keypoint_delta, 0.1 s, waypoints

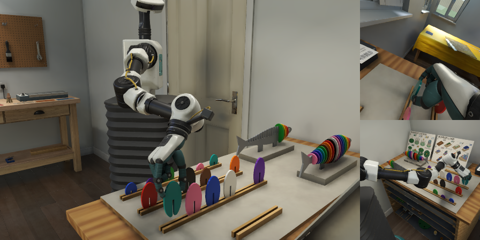R -22 322 648, 17 96 -24, -78 -2 -63, 29, tips 15 16 124, 15 76 125, 6 44 66, -10 40 59, -21 39 53. Base. Camera 439, 0 22 98, 100 1 0

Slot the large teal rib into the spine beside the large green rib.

R521431513488499492509500509t501513498i501488498m500500497r500500499l500501498 B500500500
